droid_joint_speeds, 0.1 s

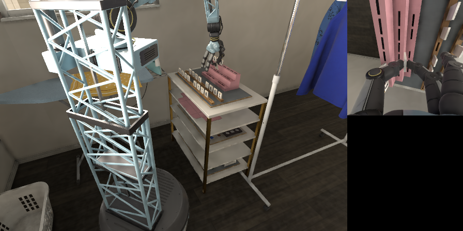R joints 25 61 14 87 -33 23 -128, 831 -219 172, 21 -7 -98, -72 66 -20, 1, tips 0 -13 175, 30 97 176, 0 11 178, -30 99 175. Torso joints 756. Base. Camera -605 -570 709, 73 37 -57, 43 -90 -4

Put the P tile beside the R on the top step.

[0.08, 0.09, 0.05, -0.29, -0.06, -0.07, -0.10, 1.00, 0.000, 0.000, 0.000, 0.000, -0.009, 0.001, 0.000, 0.000, 0.000, 0.000, -0.017, 0.005, 0.000, 0.000, 0.000, 0.00]
